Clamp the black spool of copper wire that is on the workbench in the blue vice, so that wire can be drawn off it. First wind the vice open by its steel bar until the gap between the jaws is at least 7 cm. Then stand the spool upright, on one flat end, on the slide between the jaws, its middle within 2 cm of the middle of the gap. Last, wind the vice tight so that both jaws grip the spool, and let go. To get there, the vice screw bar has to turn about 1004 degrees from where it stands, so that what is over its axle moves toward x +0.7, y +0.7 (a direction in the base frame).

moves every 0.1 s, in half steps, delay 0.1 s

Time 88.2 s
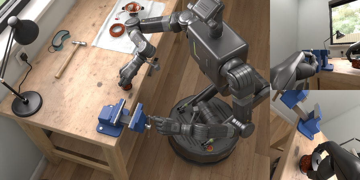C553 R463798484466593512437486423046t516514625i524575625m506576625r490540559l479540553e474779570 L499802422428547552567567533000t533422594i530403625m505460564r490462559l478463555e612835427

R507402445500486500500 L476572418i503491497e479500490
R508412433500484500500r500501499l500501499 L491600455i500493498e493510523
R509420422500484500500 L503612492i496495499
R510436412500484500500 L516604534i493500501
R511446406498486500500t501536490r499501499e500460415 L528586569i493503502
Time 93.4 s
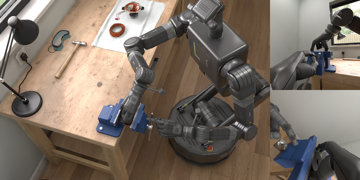C553 R468789425465594502466489406046t515514624i524575625m506576625r490543556l478542551e476770520 L501800421428547551567567533000t533422594i529390621m505460564r490462559l478463555e615834425

L500496504
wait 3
R500500502t501519497i499491498m500492498 L506502515
Rt501500500i500499500m500499500 L512506531
Rt500499500i500501500m500501500 L515518544
Rt500499500i500502500m500502500 L516532550
Rt500499500i500503500m500502500 L516556550
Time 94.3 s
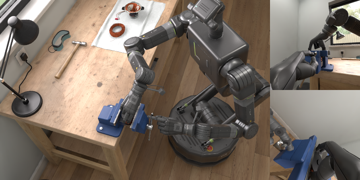C553 R468789425465594502467489406050t515511625i524575625m506577625r490543556l478542551e476770520 L503802425428546551567567533000t533422594i528388620m505460564r490462559l478463555e618834429

Rt500499500i500503500m500503500 L513580545i501503502
Rt500494499i500508500m500508500r500499502l500498502 L502600518e532496532
R500494502t500491500i500513500m500513500r500498506l500499503 L490608487i498507503e508500519
R500476502t500487500i500516500m500516500r500499505l501498506 L478596448i496507504e479506494
R500452504t500486500i500517500m500517500r500499503 L468572419i493509504
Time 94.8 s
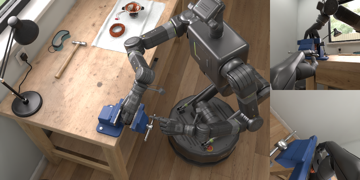C553 R468789425465594502466489406064t515506624i524585625m506586625r490541559l478540553e476770520 L505820432428546552566568532000t533422594i536383618m505460564r490462559l478463555e625834439

R504424514t500486499i500513500m500515500r500500502l500500503e494454501 L462532398i491508504
R507408525r500500502l500500502e493444505 L461494392i490507503
R515404542i500505499r500500502l500500502e490446517 L464452406i490503502
R521412560r500500502 L473418429
R525426574r500500502 L486392465i496494498
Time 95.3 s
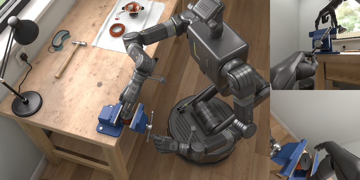C553 R470772430465594502467489406096t515488623i524604625m506606625r490541563l478539558e475760521 L497826411428547552567568531000t533422594i528401625m505460564r490462559l478463555e614834427

R528444579e484456554 L500384504i498490497
R527460573r500499501e486456554 L513396545i499487496
R522474562 L525416576i500486496
R513488539 L532458599i505488496
L535494607i507494498
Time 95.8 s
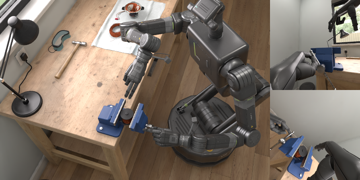C553 R476759447465594501467489406096t515488623i524605625m506606625r490540566l478539559e471751533 L497803413428547551567566533000t533422594i520395623m505460564r490462559l478463555e616829415

L532538597i509496498
L524570580i509500500
L511598545i508502501e544496533
L499610510i505504502e526496513
L484606468i503507503e496502502
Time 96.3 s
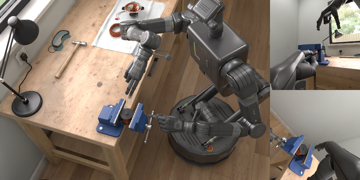C553 R477758449465594502466489406096t515488623i524605625m506606625r490540566l478539559e471751534 L504812433427546551566567534000t533422594i529379616m505460564r490462559l478463555e627831428

L472588435i499509504
R498500500 L463554408i495508504
L459516394i491506503
L459470396i489504503
L465434412i489501502
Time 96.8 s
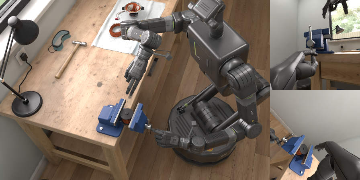C553 R477758449465594502467489406096t515488623i524605625m506606625r490540566l478539559e471751534 L498828419428546552566569531000t533422594i539394621m505460564r490462559l478463555e620833426

L479404444i490496500
L494390483i494493498
L509392527i496491497
L520406562i499489497
L526438581i502489497
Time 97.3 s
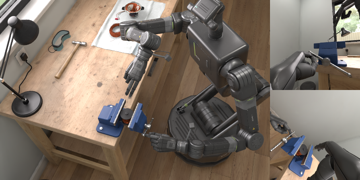C553 R476758448466594502467490406096t515488623i524605625m506606625r490540566l478539559e471751534 L494808408428547551567567533000t533422594i523401625m505460564r490462559l478463555e617825407

L528468585i505492498
R500498504 L524496580i506493498
R500498502 L519508572i507495498
L518512564i508498499
L517512560i512502501
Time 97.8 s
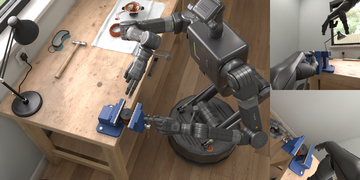C553 R477758448466594502466490406096t515488623i524605625m506606625r490540566l478539559e471751534 L500801425427546551566567535000t533422594i519380617m505460564r490462559l478463555e622826412

L512506549i515513507
Li517519511
R503496508 Li518525515
R501498508 Li519528516
R500498504 Li520529516
